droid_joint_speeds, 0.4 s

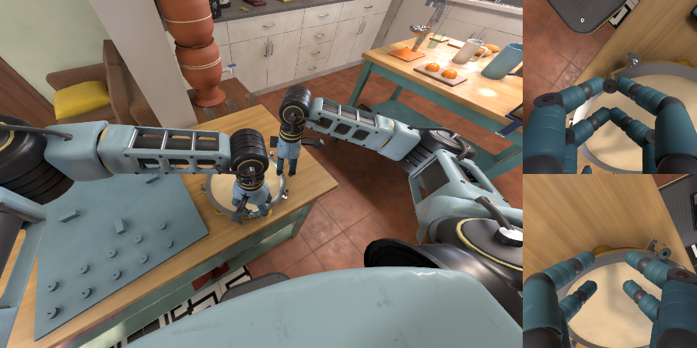R joints 63 52 -64 114 -103 100 80, 432 -203 96, -1 0 -100, -92 40 1, 30, tips 19 -23 130, 19 23 131, -19 23 131, -19 -23 131. L joints 98 6 -102 106 -85 78 152, 329 -65 95, 0 0 -100, 60 80 0, 9, tips 18 13 130, 19 -13 130, -19 -6 128, -19 6 128. Torso joints 678. Base. Head -18 54. Camera 123 -24 548, 55 -17 -82, -30 -95 0

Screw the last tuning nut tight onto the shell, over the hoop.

[0.00, 0.00, 0.00, 0.01, 0.00, 0.00, 0.01, 0.73, 0.000, 0.000, 0.000, 0.000, 0.000, 0.000, 0.000, 0.000, 0.000, 0.000, 0.000, 0.000, 0.00, 0.00, 0.00, 0.01, 0.00, 0.00, 0.01, 1.00, 0.000, 0.000, 0.000, 0.000, 0.000, 0.000, 0.000, 0.000, 0.000, 0.000, 0.000, 0.000, 0.000, 0.014, -0.062, 0.406, 0.00, 0.00]
